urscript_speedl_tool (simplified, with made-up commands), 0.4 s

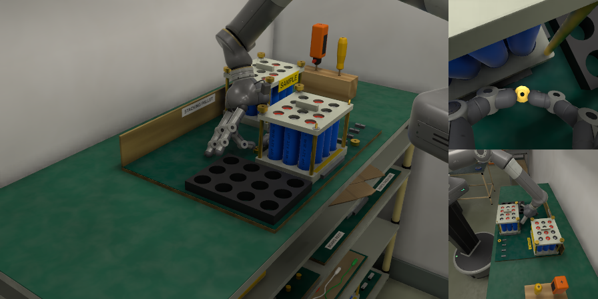R 96 596 1188, 22 88 -41, -88 0 -47, 13, tips 0 -21 158, 30 125 157, 0 16 160, -30 125 157. Base. Camera 623, 1 45 89, 100 -2 0

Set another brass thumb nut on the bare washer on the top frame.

speedl(in_tool([0.000, 0.000, 0.000, 0.00, 0.00, 0.00]), a=5)
rq_move(245)
set_thumb([0.000, 0.000, 0.000])
set_index([0.000, 0.000, 0.000])
set_middle([0.000, -0.013, 0.000])
set_ring([0.000, 0.000, 0.000])
set_base([0.000, 0.000, 0.000])
